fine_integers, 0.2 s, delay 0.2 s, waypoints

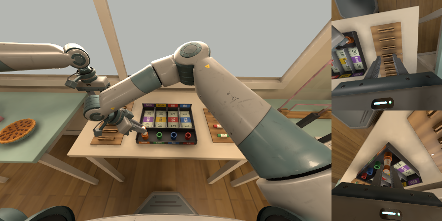R 463 126 96, 27 -41 -87, 83 56 -1, 24. L 555 326 168, 0 0 -100, 1 100 0, 44. Base. Head 0 47. Camera 136 3 585, 68 0 -73, 0 -100 0
46260,12628,9569,12429,23631,-3457,2393,55477,32597,16771,225,31390,-66,4415,0,0,0,16,8136

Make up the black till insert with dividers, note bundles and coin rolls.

46273,12703,7277,12420,23634,-3451,47,55464,32657,16777,363,31382,-94,4415,21,42,12,22,8136
